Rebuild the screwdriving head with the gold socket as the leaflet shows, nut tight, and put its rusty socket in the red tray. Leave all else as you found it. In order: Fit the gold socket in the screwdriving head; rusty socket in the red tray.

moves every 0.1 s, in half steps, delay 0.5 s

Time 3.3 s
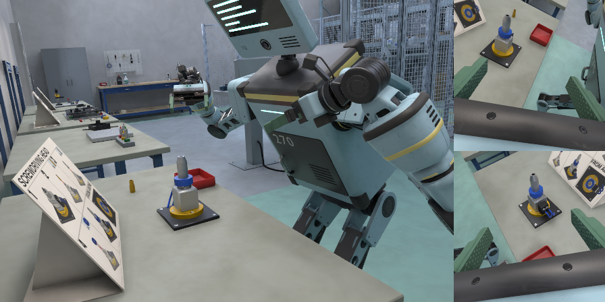C514 R462539561504547412400497493110e485571653 L528536454441542569573491568110e604576406

hold
B499502501
B496508505
B492515509
B489522513
B486527517
B484531519
B483533520
B483532520
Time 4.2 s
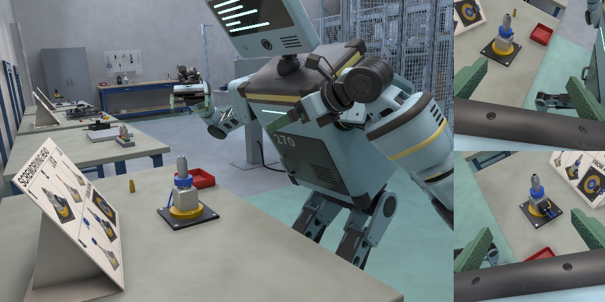C514 R463539559505547412400497492110e486571652 L530536453440542568572491568110e606576405

B484530519
B487526516
B490520513
B493514509
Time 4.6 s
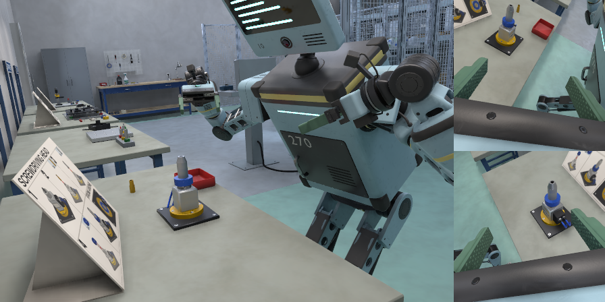C514 R474539546510547412401497487110e491571641 L547536443437542565569491572110e623576401

hold
hold
hold
hold
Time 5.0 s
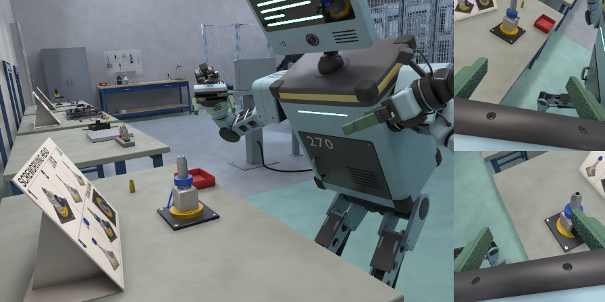C514 R487539534514547413402497482110e498571629 L564536435433542562565492576110e644576396

hold
R491506485510504500500
R478512472521508499500
R471516460530510497500
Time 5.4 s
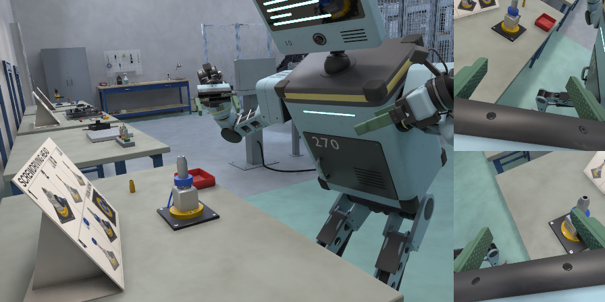C514 R488539531515547413402497481110e500571626 L567536433433542561564491576110e649576395

R468518455533512498500
R466518456535514499500
R466518456535514499500
R464518456533514498500
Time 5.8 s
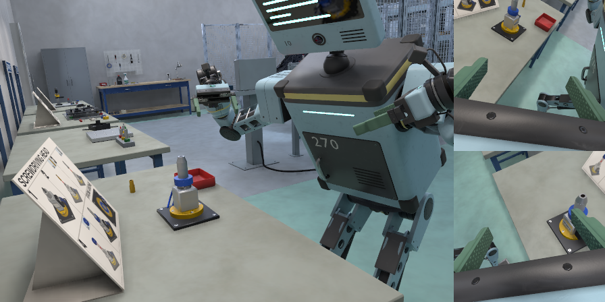C514 R487540530514552415402498483110e499569626 L567536433433542561564492576110e649576395

R464518456533514498500
R466516456533514500500
R467514457535514500500e480386415
R467516459535514499500e480402404
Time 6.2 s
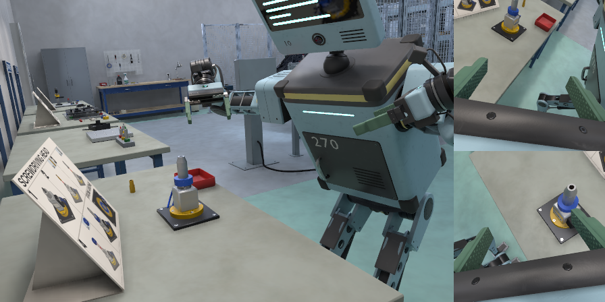C514 R480544520508571430400503492110e491543627 L567536433433542561564491576110e649576395

R466516456533514498500
R467516459533514498500
R468516461533512498500
R473522467533512500500
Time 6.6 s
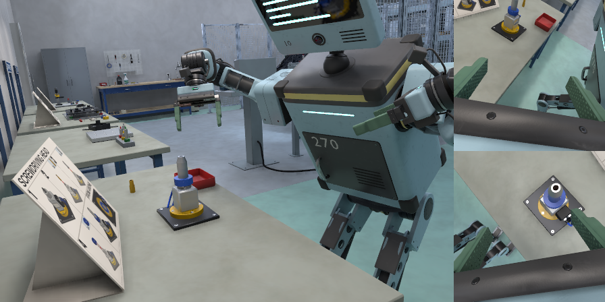C514 R473547510503586450400504503110e486511616 L567536433433542561564492576110e649576395

R478532474533512500500e487484404
R485536484529512499500e480506423
R490532491523510499500e480516448
R495518497512504501500e488512472
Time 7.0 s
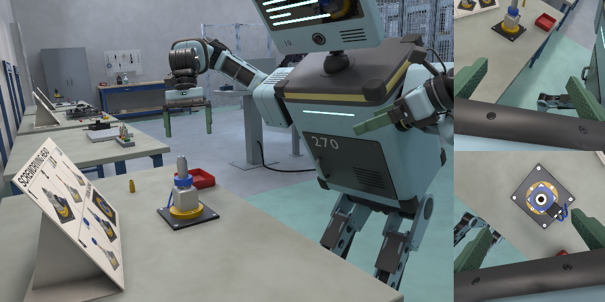C514 R466551501500597474401504514110e483492594 L567536433433542561564491576110e649576395

hold
R500500500500500500500
hold
R500502500500502500460
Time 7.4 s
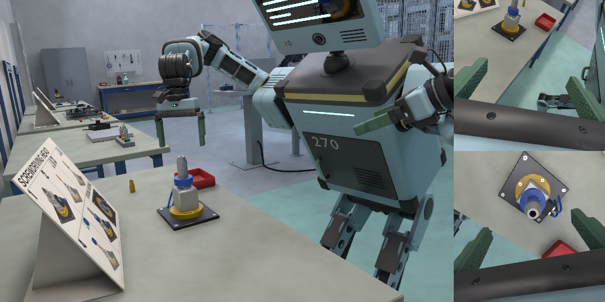C514 R462558496500600497403501523110e480488573 L567536433433542561564491576110e649576395

R498512500500512500500e491512502
R498524501500522500500e484524504
R496536501500528500500e481530503
R496544501500532500500e481530501
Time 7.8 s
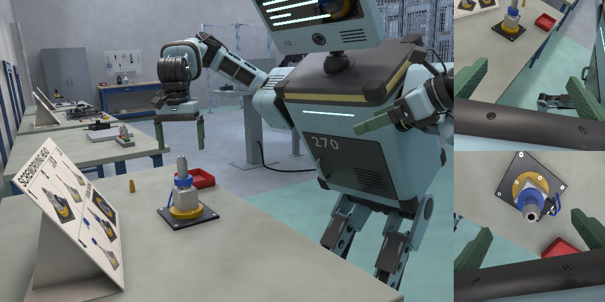C514 R461559496500600500403500524110e478490570 L567536433433542561564492576110e649576395

R500550500500534500500e479534501
R502556500500534500500e479538501
R500556500500532500500e484530496
R500554500500532500500e489520493
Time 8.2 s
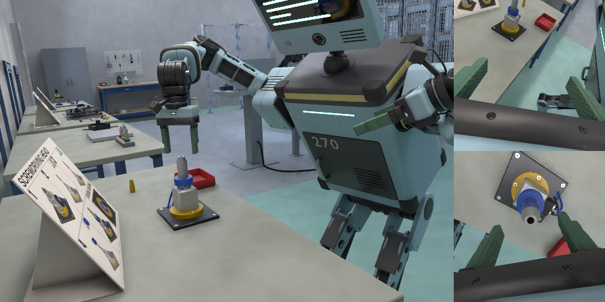C514 R461563496500600500406500535070e477492570 L567536433433542561564491576110e649576395

R500546500500528500500e489522495
R500538500500528500500e488526499
R500522500500552502500e494514499
R500508500500582502500e501498496
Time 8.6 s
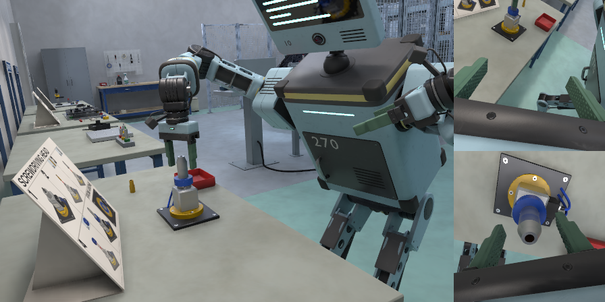C514 R460574496500600500418500557070e472499570 L567536433433542561564491576110e649576395

R500500500500596500500e500502502
R500500500500598500500e500502502
R500500502500598500500
R500500500502598500500e500496498
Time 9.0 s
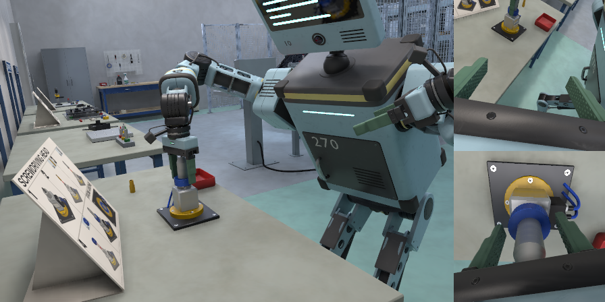C514 R460583496500600500434500575070e470505569 L567536433433542561564491576110e649576395

R500498500502598500500e498504501
R500500500500600500500
R500500500500600500500e505490497
R500500500500598500500
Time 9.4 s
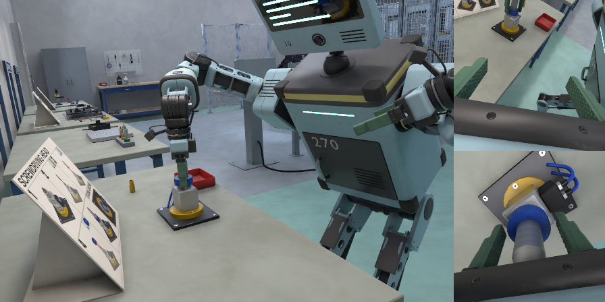C514 R460584496500600500499500600070e470505569 L567536433433542561564491576110e649576395

R500500500500598500500
R500500500502592500500
R500500500502558500500e503492495
hold
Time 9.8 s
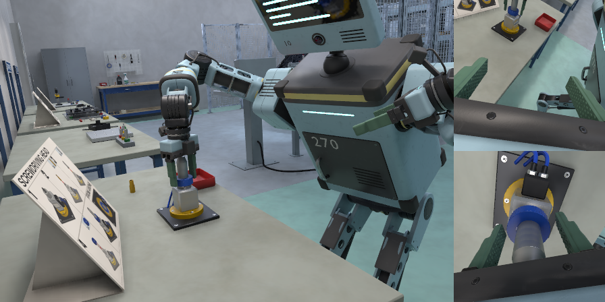C514 R460583496500600500566500575070e470504569 L567536433433542561564491576110e649576395

R500500500
R500500500500500500460
R500500500500500500460
R500500500500500500460
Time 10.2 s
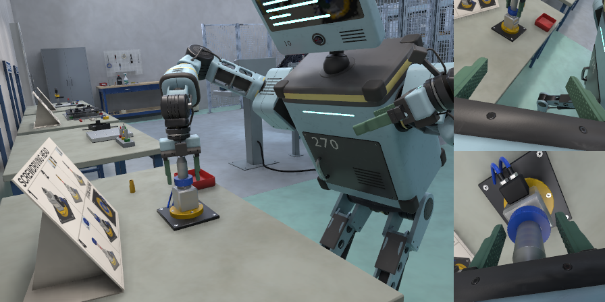C514 R460583496500600500599500516070e472500567 L567536433433542561564491576110e649576395

R502500500500500500490
R502500500500500500490
R502500500500500500490
hold
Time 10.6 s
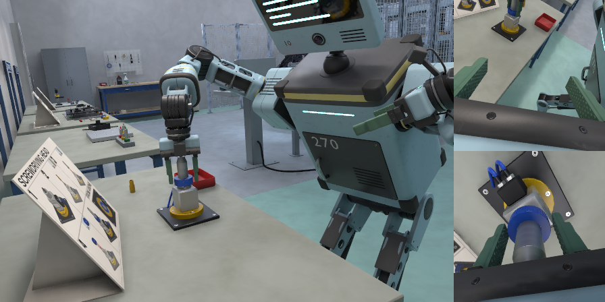C514 R460583496500600500599500512055e472500567 L567536433433542561564491576110e649576395

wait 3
R502500500498452500500
R502500500498406500500
R502500500500388500500e489524510
R502500500500388500500
R502500500500388498500
R502500500500386498500
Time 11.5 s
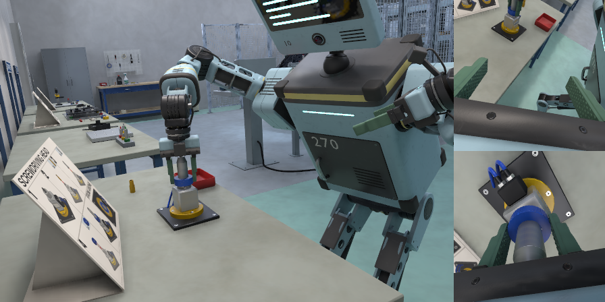C514 R460583496500600500599500516053e472500567 L567536433433542561564491576110e649576395

R502500500500386498500e491522510
R504500501500386498500
R504500501500386498500
R503500503500386498500e494518509
